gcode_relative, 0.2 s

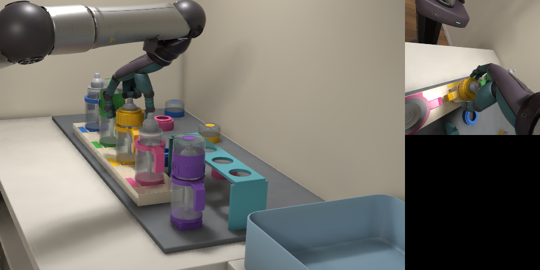R 545 -41 940, 0 0 -100, -68 73 0, 69, tips 15 5 125, 24 89 126, 6 89 126, -10 40 66, -21 39 60. Base. Camera 102 -1340 1315, 41 87 -29, 91 -41 4

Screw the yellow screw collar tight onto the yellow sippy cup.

G91 G1 X0.0 Y0.0 Z0.0 A0.0 B0.0 C-1.5 S61.0
M100 (thumb) 0.1 1.9 0.0
M100 (index) -0.5 -2.0 0.0
M100 (middle) 0.0 -2.4 0.0
